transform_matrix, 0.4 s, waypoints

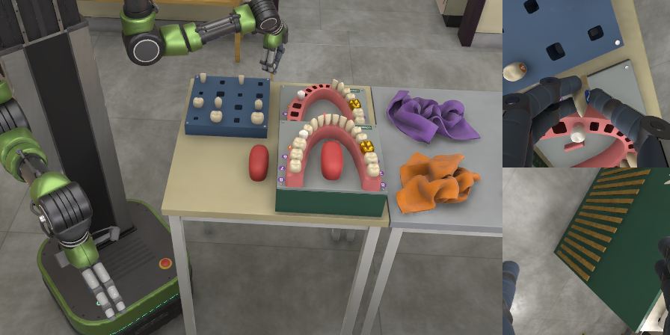R 618 -221 162, 53 0 -85, 85 0 53, 126, tips 0 -75 146, 12 74 147, -12 74 147. L 169 601 123, -1 0 -100, -33 94 0, 6, tips 0 10 144, 12 -13 146, -12 -13 146. Base. Camera 1276 -369 1153, -55 44 -71, 62 79 1
right matrix: -0.001 0.851 0.526 0.618 1.000 0.001 0.002 -0.221 0.001 0.526 -0.851 0.162; gripper: 0.126; thumb: 0.000 -0.075 0.146; index: 0.012 0.074 0.147; middle: -0.012 0.074 0.147
left matrix: -0.943 -0.332 -0.007 0.169 -0.332 0.943 0.000 0.601 0.006 0.002 -1.000 0.123; gripper: 0.006; thumb: 0.000 0.010 0.144; index: 0.012 -0.013 0.146; middle: -0.012 -0.013 0.146
base: 0.000 0.000 0.000

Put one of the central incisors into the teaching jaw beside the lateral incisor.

right matrix: -0.001 0.851 0.526 0.617 1.000 0.000 0.002 -0.220 0.002 0.526 -0.851 0.162
left matrix: -0.969 -0.247 0.002 0.269 -0.247 0.969 0.000 0.747 -0.002 -0.001 -1.000 0.115; gripper: 0.000; thumb: 0.000 0.000 0.140; index: 0.012 -0.005 0.143; middle: -0.012 -0.005 0.143
